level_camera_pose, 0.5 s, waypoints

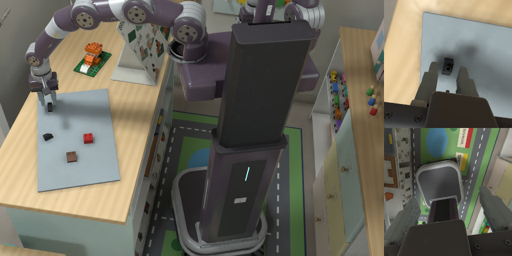R 297 1106 1478, 0 100 0, 98 0 18, 94. L -461 1238 1193, 0 100 0, 98 0 20, 31. Base. Camera 2065, 5 75 66, 100 -6 0
R574777620500600500598500518094 L385809548500600500598500520031 B500500500

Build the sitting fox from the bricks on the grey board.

R574777619 L385813548500600500598500519031
